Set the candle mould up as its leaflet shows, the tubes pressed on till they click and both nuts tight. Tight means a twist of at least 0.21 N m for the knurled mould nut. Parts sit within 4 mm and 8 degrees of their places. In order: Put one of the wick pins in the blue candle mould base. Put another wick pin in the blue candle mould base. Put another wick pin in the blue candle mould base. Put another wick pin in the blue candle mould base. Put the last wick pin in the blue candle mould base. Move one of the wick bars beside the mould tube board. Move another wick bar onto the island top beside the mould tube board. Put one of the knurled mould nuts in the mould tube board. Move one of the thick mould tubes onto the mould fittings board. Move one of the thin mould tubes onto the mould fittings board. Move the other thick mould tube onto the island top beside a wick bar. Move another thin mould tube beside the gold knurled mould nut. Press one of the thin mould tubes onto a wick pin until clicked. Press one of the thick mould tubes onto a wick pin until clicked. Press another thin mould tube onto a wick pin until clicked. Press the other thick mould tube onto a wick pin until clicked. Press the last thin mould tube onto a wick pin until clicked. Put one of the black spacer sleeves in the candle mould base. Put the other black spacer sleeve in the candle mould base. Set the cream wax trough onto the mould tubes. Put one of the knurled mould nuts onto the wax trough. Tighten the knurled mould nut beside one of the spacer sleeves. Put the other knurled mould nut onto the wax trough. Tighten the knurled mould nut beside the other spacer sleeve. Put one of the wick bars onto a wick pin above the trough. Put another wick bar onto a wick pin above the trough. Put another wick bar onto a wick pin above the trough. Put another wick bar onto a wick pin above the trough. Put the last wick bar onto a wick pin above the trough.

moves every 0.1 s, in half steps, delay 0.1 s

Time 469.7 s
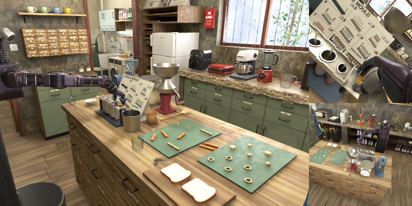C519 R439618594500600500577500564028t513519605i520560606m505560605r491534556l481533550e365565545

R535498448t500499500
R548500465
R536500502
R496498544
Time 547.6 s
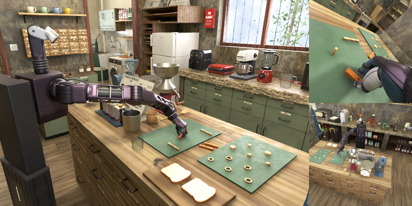C519 R539648541500600500593500465010t512527604i520549606m505549605r492534550l482534544e475574504

R441410535500468500500
R415426553500452500500
R400446566500440500500
R391460572499434502500r499501499l500500499
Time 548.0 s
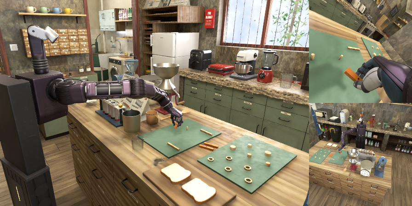C519 R529632547501600500599499483009t512527604i520549606m505549605r492535548l482535543e477563495

R389464573501434503500
R387466572501434503500e499478497
R386466574502434501500e498480506
R386466574500432500500e496478516
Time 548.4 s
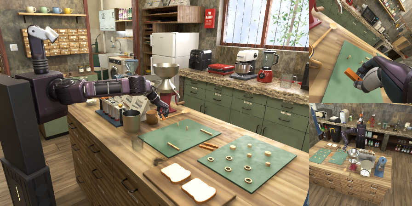C519 R509625561500600500596499526009t512527604i520549606m505549605r491536547l482535543e477558491

R386466574499432502500e495480524
R387466572499432502500e494478528
R386466574499432502500e492482538
R389466573500434500500e489482545
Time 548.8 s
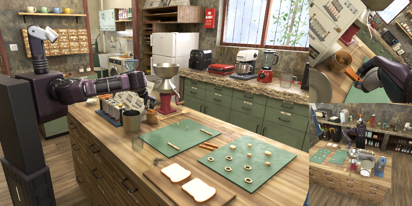C519 R487618576500600500575500566009t512527604i520549606m505549605r491536547l482535543e476554495

R388464575502434501500e486478548
R389466573502434501500e482480557
R389466573499434502500e479482560
R389466571499434502500e475486565
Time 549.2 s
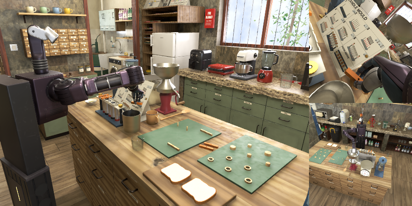C519 R466612590501600500539500592009t512527604i520549606m505549605r491536547l482535543e473550505

R389466571502434501500e470488568
R389464571502434501500
R389464571500436500500
R389466573500434500500
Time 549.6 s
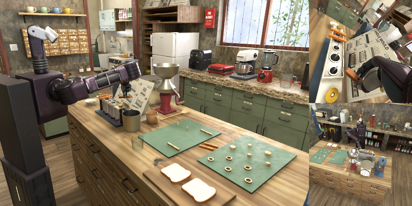C519 R445605604500600500496500600009t512527604i520549606m505549605r491536547l482535543e468547519

R389470573502434501500
R398488566502438501500
R410510556502446501500
R441534537502464501500e457540552
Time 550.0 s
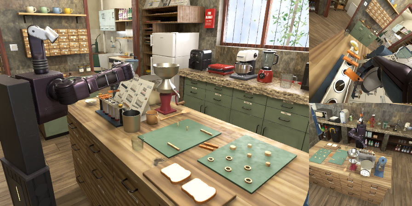C519 R425600618500600500454500589009t512527604i520549606m505549605r491536547l482535543e457552536

R469544518
R490534503501496498500
hold
R498504499
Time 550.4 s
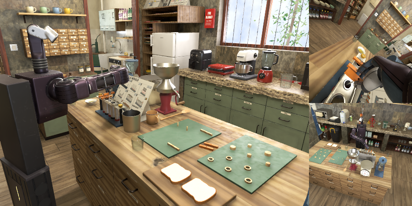C519 R417607624500600500441500580009t512527604i520549606m505549605r491536547l482535543e452559543

hold
hold
hold
hold
